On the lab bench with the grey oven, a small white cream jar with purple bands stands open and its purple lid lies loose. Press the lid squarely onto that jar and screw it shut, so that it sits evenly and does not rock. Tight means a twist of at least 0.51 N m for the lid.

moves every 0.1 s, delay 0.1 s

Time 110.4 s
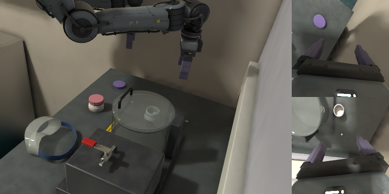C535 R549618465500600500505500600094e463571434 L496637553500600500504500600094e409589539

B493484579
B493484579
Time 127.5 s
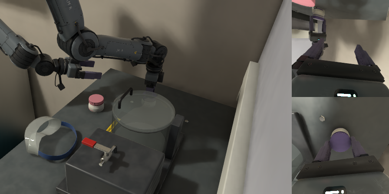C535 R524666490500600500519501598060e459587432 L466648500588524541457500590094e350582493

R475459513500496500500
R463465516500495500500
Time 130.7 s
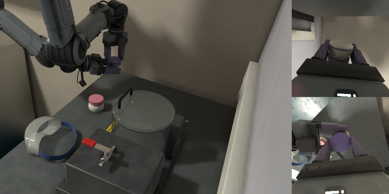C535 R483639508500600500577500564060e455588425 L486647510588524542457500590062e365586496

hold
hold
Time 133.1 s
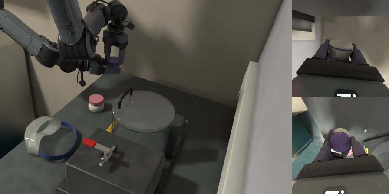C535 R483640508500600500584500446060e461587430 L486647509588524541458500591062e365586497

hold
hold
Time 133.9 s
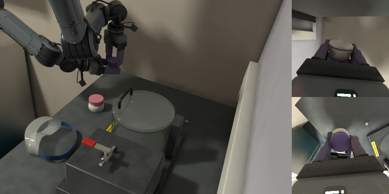C535 R483639508500600499569500428060e463586431 L486647509589524539460501591063e364587497

hold
L498500500501497500522
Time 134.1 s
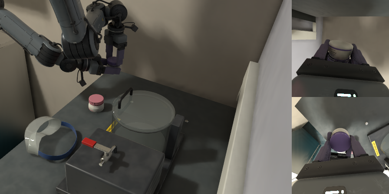C535 R483639508500600499569500427060e463586432 L486647509589524539460501591062e364587497

hold
hold
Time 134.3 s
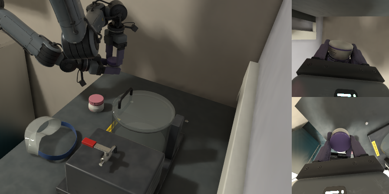C535 R483639508499600500569500427060e463586431 L486647509589524539459500591062e364587497

hold
L500500501500498500500
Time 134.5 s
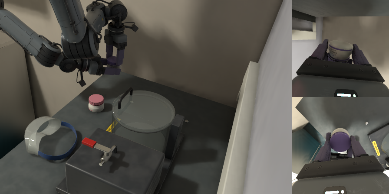C535 R483639508500600500567500426060e463586432 L486647509589524540459500591078e364586497

hold
L498500499
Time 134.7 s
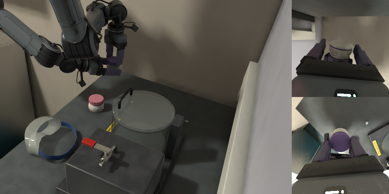C535 R483639508500600500567500426060e463586432 L486647509588524541458500591084e365586496

L486500493
R501501498500499500500 L472500487
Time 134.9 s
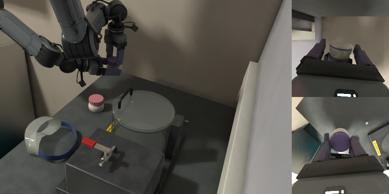C535 R483639508500600500567500426060e463586432 L486647509588524541457500590084e365586496

R509503491500494500500 L463501485
R521505482500487500500 L464500485
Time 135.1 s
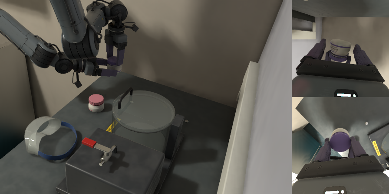C535 R483639508500600500567500426060e463586432 L480647506588524541457500590084e360585495

R535508472500481500500 L471500486e480493498
R542512465500476500500 L478500489e486495499
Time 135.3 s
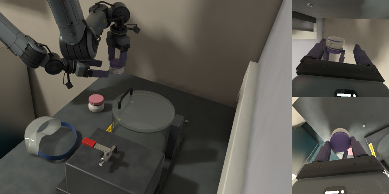C535 R488641504500600500574500433060e462587429 L472648503588524541457500590084e354583493

R545515463501474499500 L488500495
R545518463500473499500 L496500499
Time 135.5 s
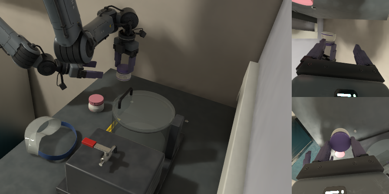C535 R500644495499600500587501451060e457588425 L466648500588524541457500591084e350582493

R545521463500473499500
R544523465500473499500
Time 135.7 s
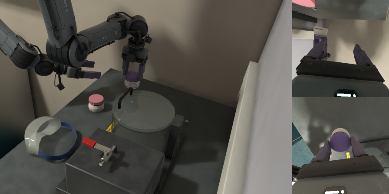C535 R507647489499600500594501466060e455588424 L466647500588524541457500590084e350582493

R537527469500475499500
R530529476500478499500
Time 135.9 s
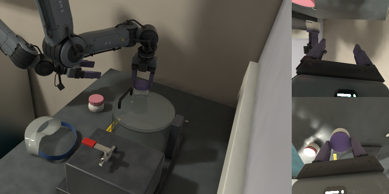C535 R517653481500600500599500486060e453588426 L466647500588524541457500590084e350582493

R521529483500481500500e502499506
R514526490500485500500
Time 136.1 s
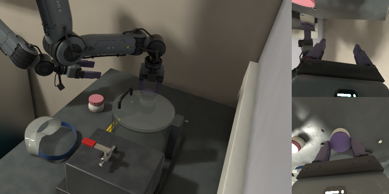C535 R524659476500600500600500503060e452588428 L466647500588524541457500590084e350582493

R508520495500489499500
R503514499501493499500
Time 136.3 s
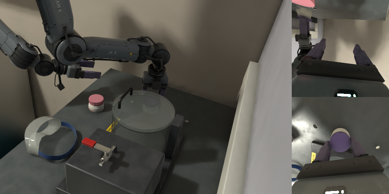C535 R527665473499600500599501515060e454588429 L466648500588524542457500590084e350582493

R500508500 L500500500
R500502500500499500500
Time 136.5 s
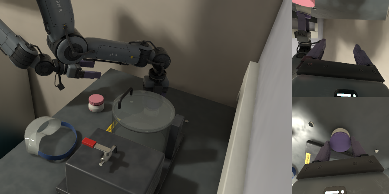C535 R528669473500600500598500520060e454588430 L466647500588524542457500590084e350582493

hold
hold
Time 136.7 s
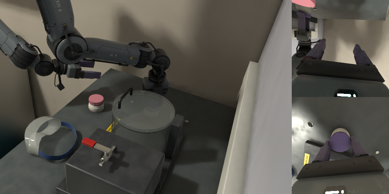C535 R528669473500600500598500521060e454588430 L466647500588524541457500590084e350582493

R500500501500500500521
hold
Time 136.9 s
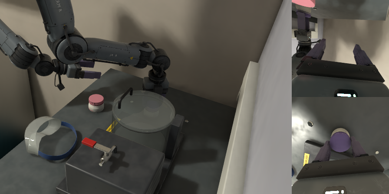C535 R528669473500600500598500521060e454588430 L466647500588524541457500590084e350582493

hold
hold
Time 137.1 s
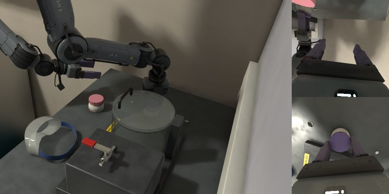C535 R528669473500600500598500521060e454588430 L466647500588524541457500590084e350582493

hold
hold
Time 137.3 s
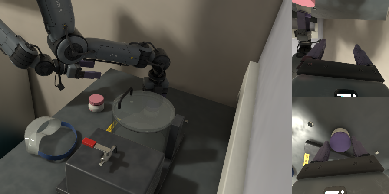C535 R528669473500600500598500521073e454588430 L466647500588524541457500590084e350582493

R500498500
R500486500
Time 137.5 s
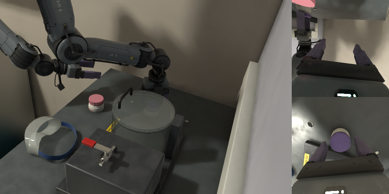C535 R528669473500600500598500521081e454588430 L466647500588524541457500590084e350582493

R500472500
R500461499
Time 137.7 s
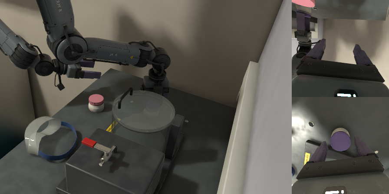C535 R528665473500600500598500521081e454588428 L466647500588524541457500590084e350582493

R500456499
R500459500
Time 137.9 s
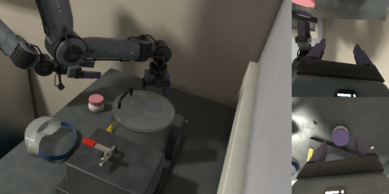C535 R528656473500600500598499521081e454589424 L466648500588524541457500590084e350582493

R500468500
R500482500
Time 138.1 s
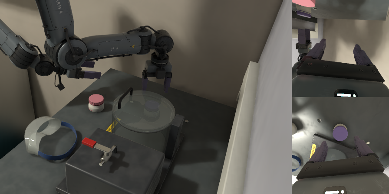C535 R528649473501600500598499521081e455589422 L466647500588524541457500590084e350582493

hold
hold
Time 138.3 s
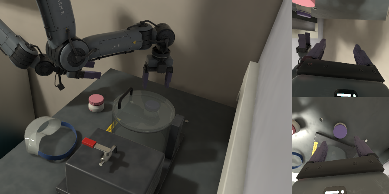C535 R528644473500600500598499521081e457589420 L466647500588524541457500590084e350582493

hold
R500500500
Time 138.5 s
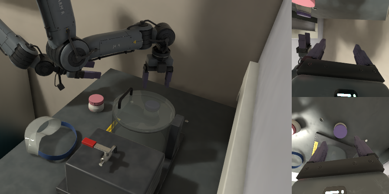C535 R528644473500600500598500521081e457589420 L466647500588524541457500590084e350582493

hold
hold
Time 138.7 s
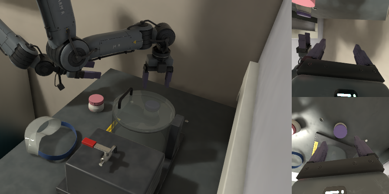C535 R528644473500600500598500521081e457589420 L466647500588524541457500590084e350582493

hold
hold
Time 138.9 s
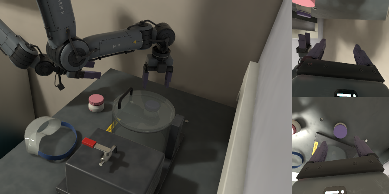C535 R528644473500600500598500521081e457589420 L466647500588524541457500590084e350582493

hold
hold
